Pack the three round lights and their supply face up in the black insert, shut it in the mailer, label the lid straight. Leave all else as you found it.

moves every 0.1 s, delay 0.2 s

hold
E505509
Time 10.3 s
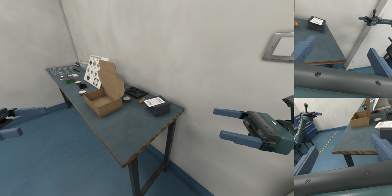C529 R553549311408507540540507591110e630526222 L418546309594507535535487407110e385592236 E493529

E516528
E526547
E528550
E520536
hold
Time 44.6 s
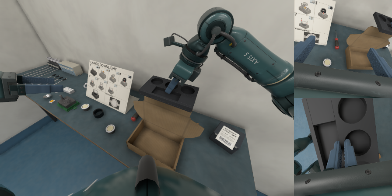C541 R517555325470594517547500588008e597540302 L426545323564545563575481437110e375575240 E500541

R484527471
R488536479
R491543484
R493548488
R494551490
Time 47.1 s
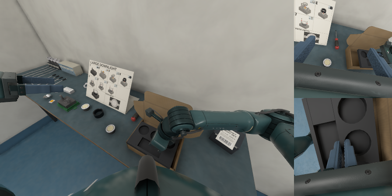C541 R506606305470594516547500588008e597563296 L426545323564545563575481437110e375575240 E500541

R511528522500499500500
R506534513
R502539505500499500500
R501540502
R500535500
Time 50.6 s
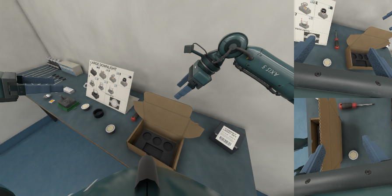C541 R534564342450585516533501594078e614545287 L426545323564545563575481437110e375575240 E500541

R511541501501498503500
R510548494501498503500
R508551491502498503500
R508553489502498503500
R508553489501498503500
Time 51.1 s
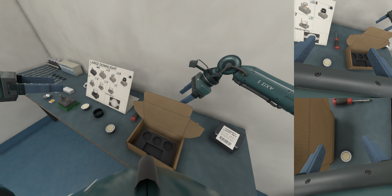C541 R541583344445582516529501596078e619553278 L426544323564545563575481437110e375574240 E500541

R508553490501498504500
R508552490501498504500
R508552490501498503500
R507549490501498503500
R504532494
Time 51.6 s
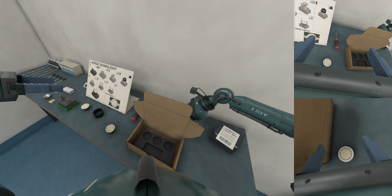C541 R545611339439578515525500597078e622562269 L426545323564545563575481437110e375574240 E500541

R502512498
hold
hold
R500499500
hold
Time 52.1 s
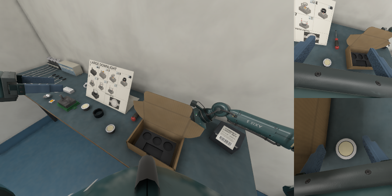C541 R547622337438577515524500597078e622565267 L426545323564545563575481437110e375574240 E500541

R500499500
R500499500
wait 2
R500513500
R500526500
R500531499
R500526499500500500496
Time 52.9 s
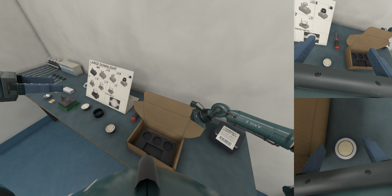C541 R547627337438577515524500597078e621566267 L426545323564545563575481437110e375574240 E500541

R500515500
R500506500500500500496
R500500500500500500496
R500500500
R500500500500500500496
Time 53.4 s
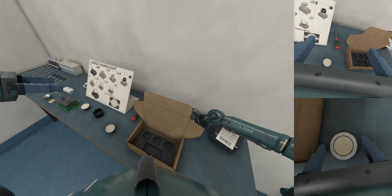C541 R547634337437577515524500597070e619570267 L426545323564545563575481437110e375574240 E500541

hold
R500500500500500500496
hold
R500500500500500500496
hold
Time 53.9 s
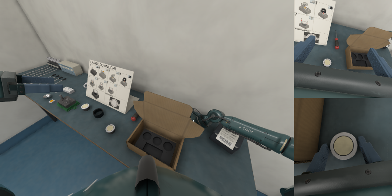C541 R547634336437577515524500597062e619570267 L426545323564545563575481437110e375574240 E500541

R500499500500500500496
hold
R500500500500500500496
hold
R500500500500500500496
R500497500 L501503501500500501496
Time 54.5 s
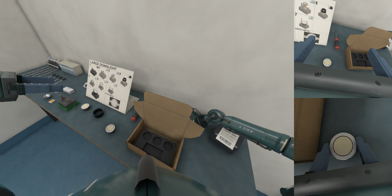C541 R547633337437577515524500597053e619570268 L426545323564545563575481437110e375574240 E500541

R501481500500501500500 L505521504499501503500
R503463501500503500500 L510541508497502506496
R509453502500508500500e515473492 L513552510496502508500
R516451503501513500500 L513553510497502508496
R522450503501518500500 L513553510497502508500
R525450503500521500500 L513553510496502508496
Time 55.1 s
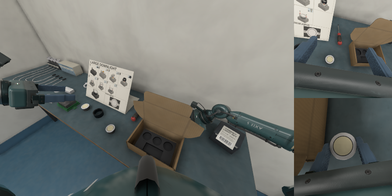C541 R549619337439577520532500595053e625560264 L430562327561553559575486436099e377578237 E500541

R526450504500522501500 L513553510496501508500
R527450504501522501500 L513553510497501508496
R527450504501521501500 L513552510497502508500
R525453504500520501500 L512551510497502508496
R516471502500513500500 L512552510496502508500e513517512
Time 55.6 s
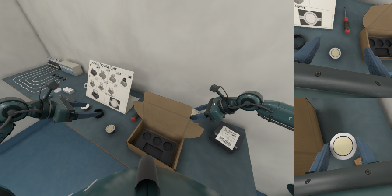C541 R562593339451576543564499577053e632546252 L437590332555564554574492434091e379581239 E500541

R506489501500505500500 L512552510496502508496
L513552510497502508500
L512548509497501508495
L507531505498501505500
L502512502
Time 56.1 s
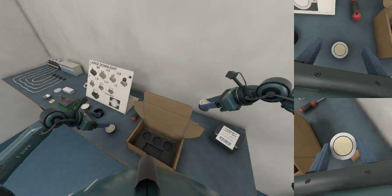C541 R568582339457576550575500566053e633542250 L444617337547574547572499431078e387590245 E500541

hold
L500499500
hold
hold
R500501500
L499499500
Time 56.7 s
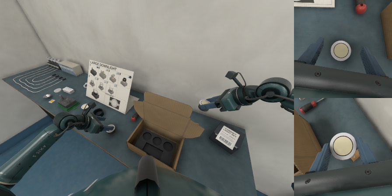C541 R568582339457576549575500566053e633543250 L445622338545576546572500430078e388591246 E500541

hold
hold
hold
L502514500
L503527501
L503532501
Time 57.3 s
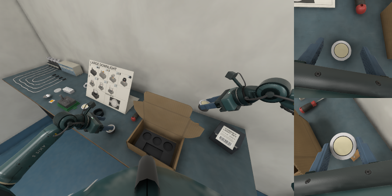C541 R568583339457576549575500566053e633543250 L445622338545576546572500431078e388591245 E500541

L502527500
L501517499
L500506499500500501500
hold
L500499500500500500496
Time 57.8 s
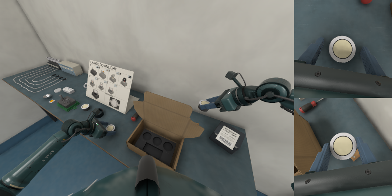C541 R568583339457576549575500566053e633543250 L446634338545576546572500430078e391594244 E500541

hold
L500500501500500500496
hold
L500500500500500500496
hold
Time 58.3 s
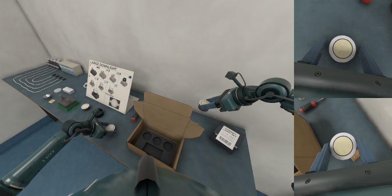C541 R568583339457576549575500566053e633543250 L446634338545577546572500430070e391594244 E500541

L500500500500500500496
L500500500
L500500500500500500496
hold
L500500500500500500496
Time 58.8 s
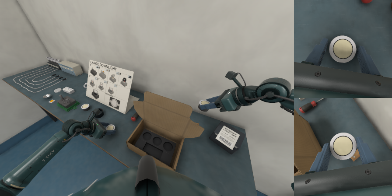C541 R568583339457576549575500566053e633543250 L446634338545577546572500430059e391594244 E500541

hold
L500500500500500500496
hold
L500497500500500500496
L502482499
L506465498500501500500
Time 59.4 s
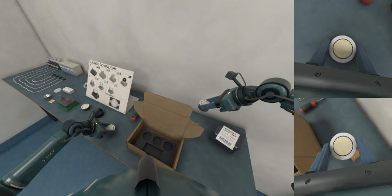C541 R568583339457576549575500566053e633543250 L446634338545577546572500430053e391594244 E500541

L518461494500504500500
L531466490500507500500
L542472486500509500500e512507516
L547475484500510500500
L551478483500510499500
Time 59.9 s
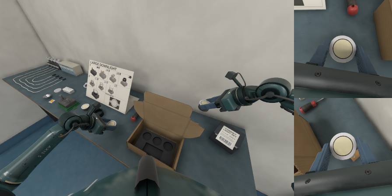C541 R568583339457576549575500566053e633543250 L455619335547577543567501426053e391593250 E500541

L551481483500510499500
L552488481500511500500
L553493480500511500500
L553499479500511500500
L553503478500511500500
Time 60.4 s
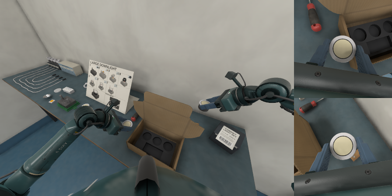C541 R568583339457576549575500566053e633543250 L481609326555577534552501415053e403598261 E500541

L552506477500511500500
L551507477499510500500e535511508
L548509479499509499500e534510505
L543512481500509499500e529509503
L529520487500506500500e517507497
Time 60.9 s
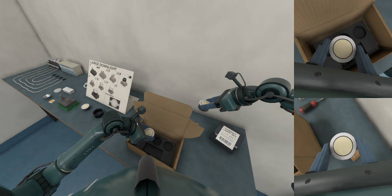C541 R568583339457576549575500566053e633543250 L509611314560577522535500406053e420604267 E500541

L515525493500503500500
L504518497
L500507499
hold
hold
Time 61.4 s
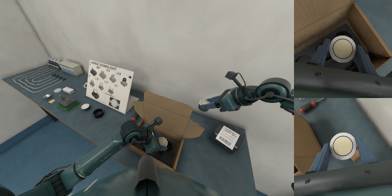C541 R568583339457576549575500566053e633543250 L519620309562577518528500404053e425606265 E500541

hold
L509502502
L519504504
R501500500 L524505505500500502500
L521506504499500504500
L514511503497500511500
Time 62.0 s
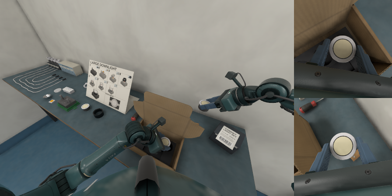C541 R568583339457576549575500566053e633543250 L526622311561577518528500404053e430606267 E500541

L507514502495500517500
L502512501496500514500
L500509500
L501506500
L504503501500500499500
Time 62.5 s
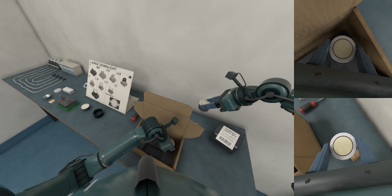C541 R568583339457576549575500566053e633543249 L529628311545588513528500404053e440604274 E500541

L503502500502500495500
L499503499503500489500
L495504499504500486500
L496504499504500487500
L498506499503500492500
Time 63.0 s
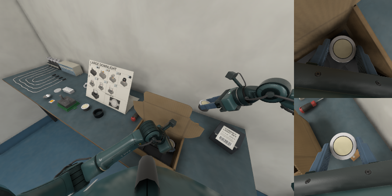C541 R568583339457576549575500566053e633543250 L530630311556581516528500404053e435606269 E500541

L500507500501500497510
L500504501500500499509
Le502502497
hold
R502498500 L500497499
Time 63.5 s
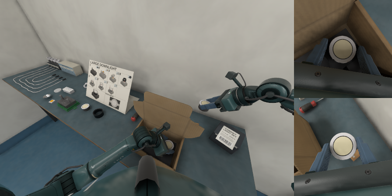C541 R568583339457576549575500566053e633543249 L529632311562576518528500404062e432607265 E500541

R513487500500502500500 L498483500
R525475500500503500500 L494468501500499501540
R532468501500504500500 L484464505499496501540
R533468501499504500500 L471471509498493502540
R532468501499504499500 L459481513497489502535
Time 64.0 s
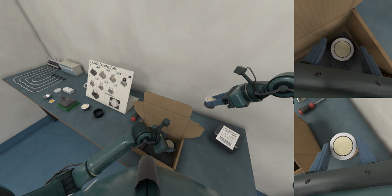C541 R577574340459576551577500563053e634539245 L526621312561577519530500405075e431606268 E500541

R530470501500503499500 L451486516497487503500
R519481500500502500500 L447489517496486503500e474495495
R507492500 L447489519496486503500e475494495
L448490520496486503500e476492497
R500500501 L449490522497487504500e477490500
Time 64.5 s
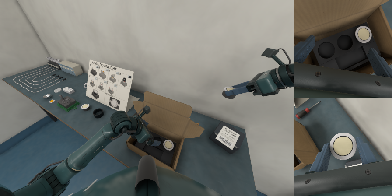C541 R588563340461576552580500560053e634536242 L502613320552581527551496414110e419603267 E500541

L450491524497486504500e479490502
L451492527497486503500e481489504
L451493530496486503500e483489506
L452493531497486503500e486488508
L453493531497486504500e488488509
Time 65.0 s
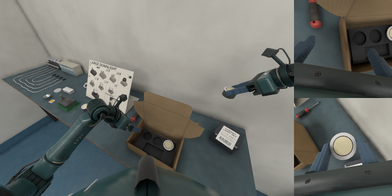C541 R588563340461576552580500560053e634536242 L475609334540586533571495429110e408598268 E500541

L453493532497486504500e490487511
L453493532496486503500e491486512
L453494531497486503500e492486512
L452493531497486504500e493486513
L452494531497486504500
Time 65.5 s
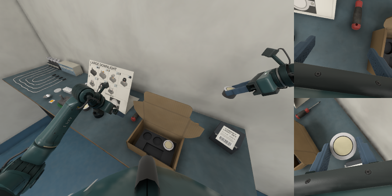C541 R588563340461576552580500560053e634536242 L451606350526590536586495449110e402591273 E500541

L453494532497486503500
L452495531497486503500
L452494531497486503500
L456495528497487503500
L472497518498492502500
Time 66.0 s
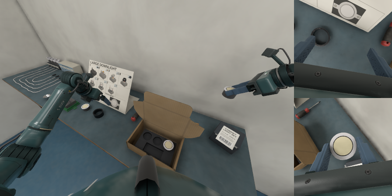C541 R588563340461576552580500560053e634536242 L426603366512593534596498473110e400582282 E500541

hold
hold
L501500500
hold
hold
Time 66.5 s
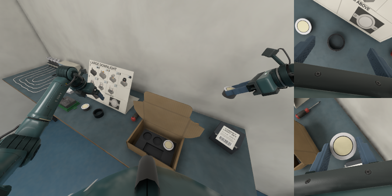C541 R588563340461576552580500560053e634536242 L419602371507594533598500479110e400579285 E500541

B500501500
B500504499
B501507498
B503510497
B504513496
B505516495
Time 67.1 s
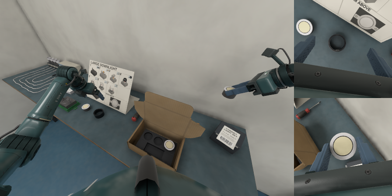C541 R588563340461576552580500560053e634536242 L419602371507594534598500479110e400579285 E500541

B505519495
B505521494
B506524493
B507526492
B508528492
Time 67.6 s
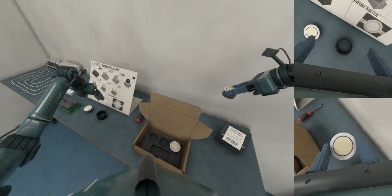C541 R588563340461576552580500560053e634536242 L419602371507594533598500479110e400579285 E500541

B508530492
B509533491
B509535490
B510536490
B510537490
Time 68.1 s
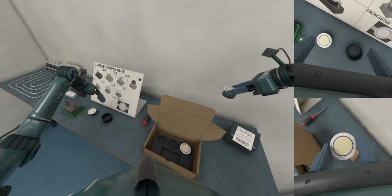C541 R588563340461576552580500560053e634536242 L419602371507594533598500479110e400579285 E500541

B511538489
B511539488
B511540488
B511541488
B511542488
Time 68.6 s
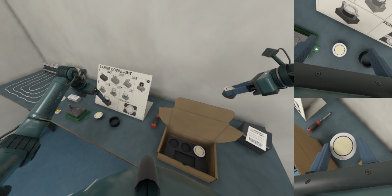C541 R588563340461576552580500560053e634536242 L419602371507594533598500479110e400579285 E500541

B511542488
B511542489
B512541489
B512540488
B511540488
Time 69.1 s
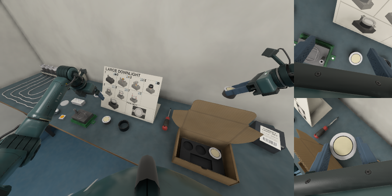C541 R588563340461576552580500560053e634536242 L419602371507594533598500479110e400579285 E500541

B510539489
B510538489
B510537490
B510535490
B509533491
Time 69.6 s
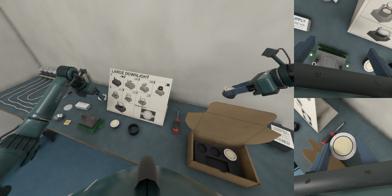C541 R588563340461576552580500559053e634536242 L419602371507594533598500479110e400579285 E500541

B509532491
B508530491
B507528492
B507525493
B506522494
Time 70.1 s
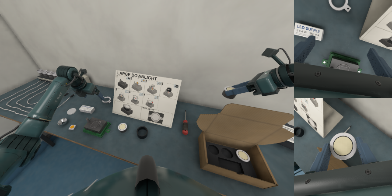C541 R588563340462576552580500560053e634536242 L419602371508594533598500479110e400579285 E500541

B505520494
B504517495
B504515496
B504512497
B503509497
